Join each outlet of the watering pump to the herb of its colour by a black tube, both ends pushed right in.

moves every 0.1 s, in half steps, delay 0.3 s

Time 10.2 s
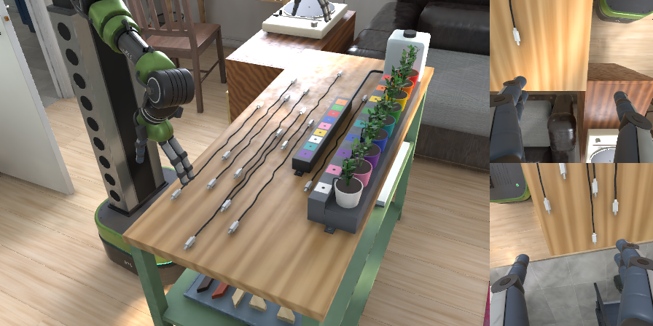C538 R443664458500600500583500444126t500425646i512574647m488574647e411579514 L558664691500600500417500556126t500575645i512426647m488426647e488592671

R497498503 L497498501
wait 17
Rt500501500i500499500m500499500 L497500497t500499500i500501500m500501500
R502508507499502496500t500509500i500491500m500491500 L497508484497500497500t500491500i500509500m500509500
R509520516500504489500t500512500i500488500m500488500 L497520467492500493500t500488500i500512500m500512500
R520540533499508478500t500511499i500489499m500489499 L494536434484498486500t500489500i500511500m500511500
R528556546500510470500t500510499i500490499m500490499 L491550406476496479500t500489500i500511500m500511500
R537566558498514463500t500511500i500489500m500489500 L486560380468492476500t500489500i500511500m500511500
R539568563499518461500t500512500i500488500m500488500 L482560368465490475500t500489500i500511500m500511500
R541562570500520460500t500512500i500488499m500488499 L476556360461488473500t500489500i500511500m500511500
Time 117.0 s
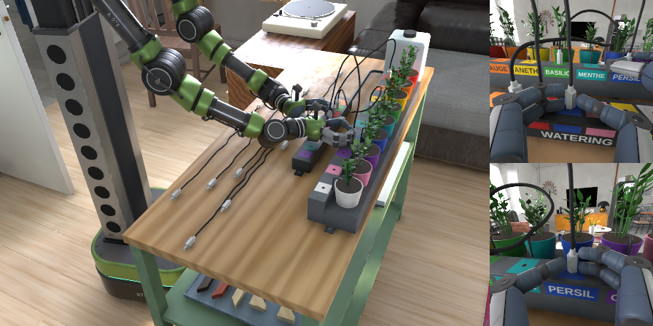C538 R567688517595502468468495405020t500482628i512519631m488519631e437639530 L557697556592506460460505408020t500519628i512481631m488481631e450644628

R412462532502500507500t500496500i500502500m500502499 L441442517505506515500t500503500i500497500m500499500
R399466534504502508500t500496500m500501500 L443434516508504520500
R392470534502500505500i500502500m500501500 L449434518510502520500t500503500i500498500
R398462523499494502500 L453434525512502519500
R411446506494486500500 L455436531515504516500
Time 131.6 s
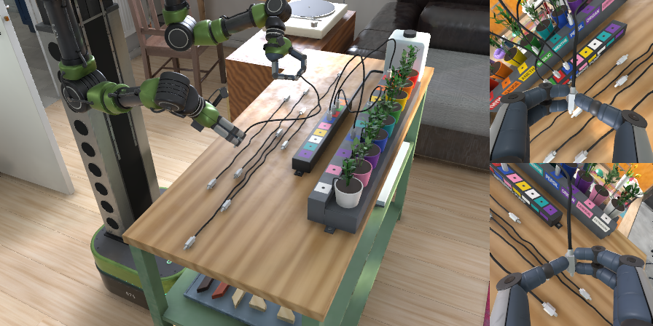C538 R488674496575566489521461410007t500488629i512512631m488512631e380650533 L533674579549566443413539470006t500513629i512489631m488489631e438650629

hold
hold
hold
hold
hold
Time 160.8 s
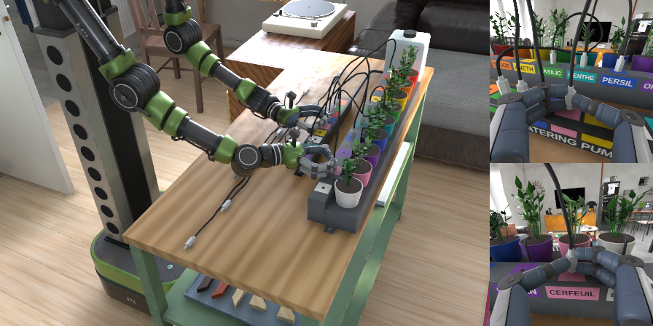C538 R549688481592502460460497408004t500490627i512512631m488512632e423640512 L553696547597505476476504403004t500509627i512487631m488487631e442650619

hold
hold
hold
R490532503
hold
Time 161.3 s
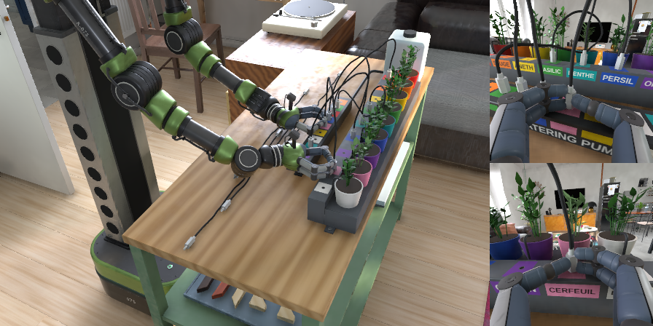C538 R549688481592502460460496408004t500491627i512512631m488512632e425639511 L553697546597505476476505403004t500508626i512487631m488487632e443650618

hold
hold
R495516502502500501500t500514490i500485491m500486491 L497514503501500503500t500486490i500515492m500515491
R497502501t500505497i500495497m500495497 L499502502500500500500t500495497i500505498m500505498
R497500501501500498500t500499500i500501500m500501500 L499500502t500501500i500499500m500499500
R497500501501500498500t500498500i500502500m500502500 Lt500502500i500498500m500498500
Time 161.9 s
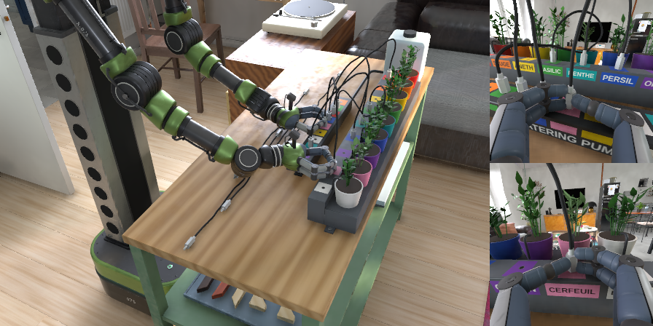C538 R549688481592502460460495408004t500491627i512512631m488512632e424639511 L553697546597505476476505403004t500508626i512487631m488487632e443650618

Rt500496500i500503500m500503500 L497500501t500504500i500497500m500496500
R495500502t500496500i500504500m500505500 L495500502t500504500i500496500m500495500
R487500506t500492502i500505500m500507500 L488498504t500508501i500495499m500494499
R478496509502500501500t500494502i500503499m500507499 L476494506t500507502i500498499
R462486518501498503500t500496502 L459484509501502504500t500505502m500496499
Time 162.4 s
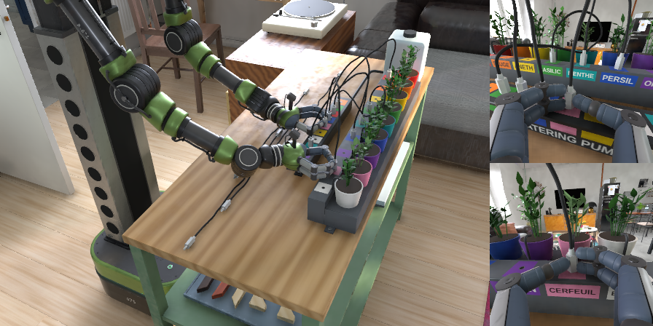C538 R549688481592502460460495408010t500488627i512515631m488514631e422640512 L553697546597505476476505403010t500512627i512484632m488485632e441650619

R446474525502498505500t500495501i500503499m500506499 L444472508502504507500t500505502i500497500m500495499
R434466529502500505500t500496501i500503500 L439458504501506509500t500504501m500497500
R427464531502500505500m500501500 L441452500502508513500i500498500m500499500
R426472533502500505500m500498500 L449454499503508516500
R429482532502500505500 L458458498505506517500m500501500
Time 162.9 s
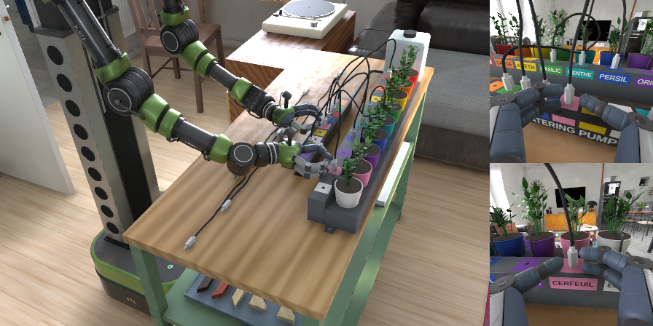C538 R544686484592504461461495408025t500479629i512520630m488523630e410646516 L547695547597508475475505403024t500520629i512480631m488478630e434650625

R429488532 L467460503507502517500
R429488532501500504500 L473460511507498515500
R433480533501498504500 L481456519508498513500
R437472539501492504500 L494454523509500510500
R448460549495480507500 L514458526518512509500
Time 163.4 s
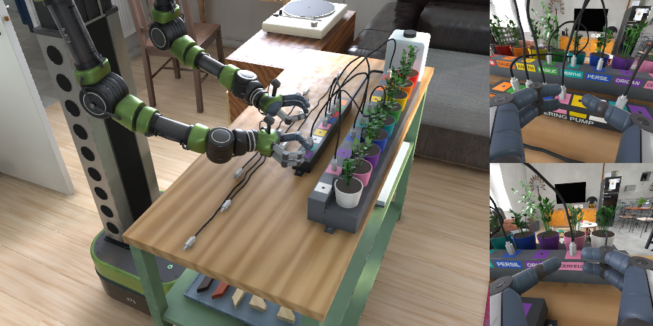C538 R530682490592508461461496408027t500478629i512521631m488522630e393650523 L538686547594519472470505405027t500522629i512479631m488478630e425650631

R458452557492470510500 L534466529528526506500
R463454561487462519500 L545474542537540505500
R459464555483460530500 L546480557541550504500
R447478542479464541500 L536482579543556505500
R434494525478472549500 L520484599542558507500
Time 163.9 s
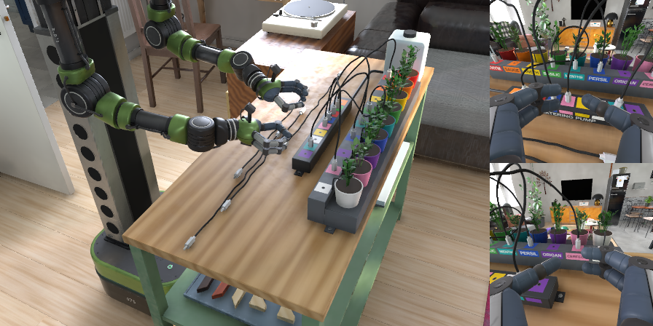C538 R519675499595512471472492404027t500478629i512521631m488521630e381650527 L539679551590528467463513408027t500522629i512479631m488478630e424649630

R423504502476482555500 L503486616538556512500
R416510485478492556500 L488488623536552513500
R424510475481500548500 L482488608528542512500
R441508475485504537500 L480490584519532511500
R464506483 L484494551
